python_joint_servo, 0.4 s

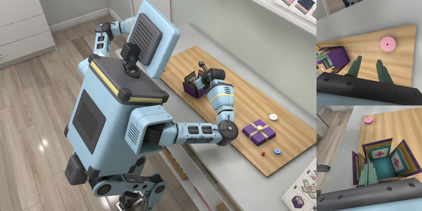R joints 100 25 -62 98 -83 72 -37, 500 26 93, -12 70 -70, 98 19 2, 1. L joints 133 66 -95 100 119 -80 10, 502 302 119, -3 -46 -89, 39 81 -43, 42. Torso joints 321. Base. Camera -309 -1058 1267, 33 63 -70, 84 -54 -8
right.servo_j([1.739, 0.443, -1.075, 1.710, -1.453, 1.254, -0.648])
right.gripper.move(0.001)
left.servo_j([2.324, 1.153, -1.655, 1.748, 2.072, -1.404, 0.168])
left.gripper.move(0.042)
torso.move(0.321)
base.move(0.000, 0.000, 0.000)

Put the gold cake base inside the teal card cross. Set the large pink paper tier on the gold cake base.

right.servo_j([1.813, 0.487, -1.043, 1.751, -1.414, 1.318, -0.564])
right.gripper.move(0.014)
left.servo_j([2.342, 1.104, -1.732, 1.859, 1.799, -1.507, -0.352])
left.gripper.move(0.070)
